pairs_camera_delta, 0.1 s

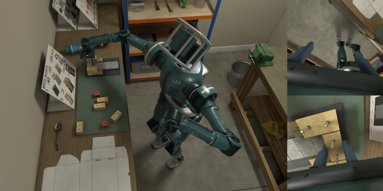R -435 -261 1926, -3 59 80, -99 8 -10, 38. L 123 220 1209, -2 59 80, -56 -67 48, 110. Base. Camera 1478, 2 -59 -80

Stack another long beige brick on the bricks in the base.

R: position x=+0 y=+1 z=+1 grip=+12 | L: position x=+0 y=+0 z=+0 | base forward=+0 left=+0 turn_left=+0.0
